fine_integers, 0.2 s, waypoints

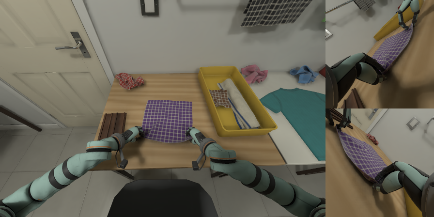R 366 -126 17, 28 13 -95, 90 30 31, 9, tips 13 29 104, 18 51 105, 3 51 105. L 368 108 19, 22 -22 -95, -80 51 -31, 7, tips 12 -30 104, 18 -50 105, 3 -50 105. Base. Head 0 46. Camera 141 0 551, 59 0 -80, 0 -100 0
36556,-12614,1747,17264,24016,4066,907,1271,2891,10410,1754,5052,10515,323,5064,10526,36767,10754,1936,-14341,26575,-4669,675,1219,-3030,10420,1786,-4966,10517,290,-4964,10509,0,0,0,-10,7989

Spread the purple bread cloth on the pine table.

36298,-12644,1899,17359,24267,3568,2069,1268,2380,10482,1743,5432,10567,346,5447,10517,36407,10892,2025,-14389,26711,-4154,2413,1341,-1991,10517,1716,-5434,10503,393,-5474,10546,2,-31,1,-10,7986
